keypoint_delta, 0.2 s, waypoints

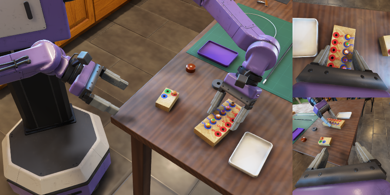R -70 669 604, 85 50 -18, -21 0 -98, 84. L 226 741 591, -41 82 -40, -70 0 72, 69. Camera 1564, 1 74 67, 100 -1 0

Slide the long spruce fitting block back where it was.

R500500500500500500500499500 L500500501508500491494500506
